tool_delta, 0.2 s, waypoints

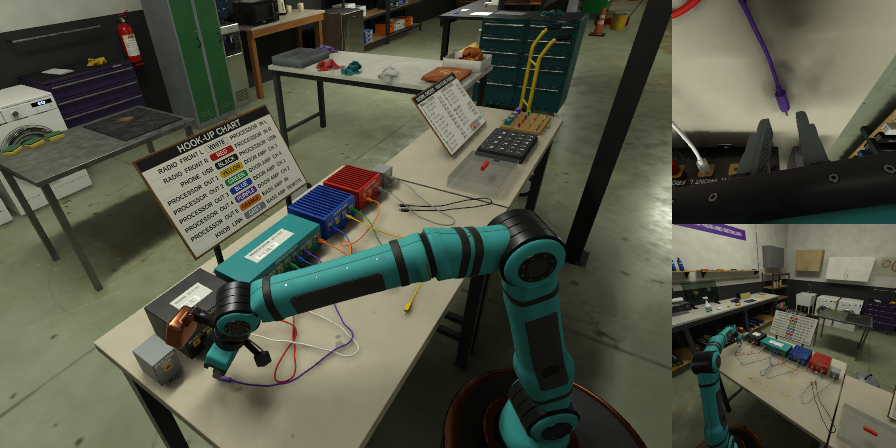R -299 768 565, -36 93 10, -26 0 -96, 27. Base. Camera 815, -3 57 82, 100 5 0

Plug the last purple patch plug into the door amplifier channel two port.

R509502506500500499500 B500500500
